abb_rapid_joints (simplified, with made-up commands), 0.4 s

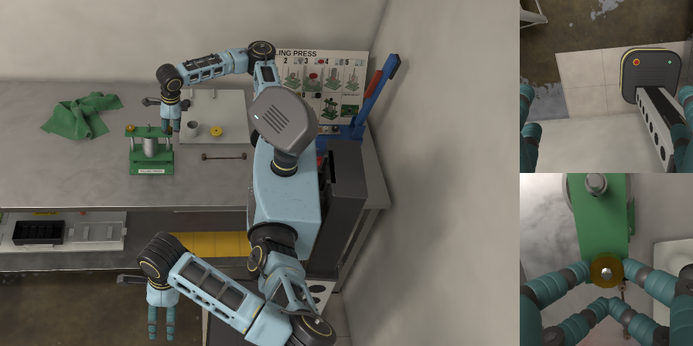R joints 50 88 -50 119 89 -91 120, 382 -378 187, 0 0 -100, 1 -100 0, 19, tips 18 -18 129, 19 18 130, -19 7 129, -19 -3 129. L joints 27 122 1 124 -49 97 -61, 303 342 391, 0 0 -100, -1 -100 0, 112, tips 19 66 131, 19 -66 131, -19 -66 131, -19 66 131. Torso joints 721. Base. Camera 203 808 1450, -7 -63 -78, -99 -1 10
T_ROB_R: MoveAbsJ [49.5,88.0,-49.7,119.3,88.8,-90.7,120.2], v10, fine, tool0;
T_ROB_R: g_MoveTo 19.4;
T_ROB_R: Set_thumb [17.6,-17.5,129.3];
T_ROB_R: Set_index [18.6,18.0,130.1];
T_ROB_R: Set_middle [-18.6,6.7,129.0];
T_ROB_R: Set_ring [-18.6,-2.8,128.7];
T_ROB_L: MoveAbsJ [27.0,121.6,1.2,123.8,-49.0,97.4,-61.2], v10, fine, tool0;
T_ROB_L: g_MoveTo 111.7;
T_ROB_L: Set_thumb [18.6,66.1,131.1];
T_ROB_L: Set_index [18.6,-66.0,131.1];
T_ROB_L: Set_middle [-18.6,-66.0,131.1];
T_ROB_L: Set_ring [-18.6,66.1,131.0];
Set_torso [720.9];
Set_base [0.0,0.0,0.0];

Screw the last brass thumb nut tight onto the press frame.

T_ROB_R: MoveAbsJ [49.3,87.0,-49.0,119.9,88.5,-91.4,142.4], v20, fine, tool0;
T_ROB_R: g_MoveTo 4.7;
T_ROB_R: Set_thumb [18.5,6.4,117.5];
T_ROB_R: Set_index [18.6,-18.0,108.0];
T_ROB_R: Set_middle [-18.6,-25.6,105.1];
T_ROB_R: Set_ring [-18.6,27.7,104.5];
T_ROB_L: MoveAbsJ [27.2,121.6,1.0,123.9,-49.0,97.4,-61.2], v10, fine, tool0;
Set_base [0.0,0.1,0.0];
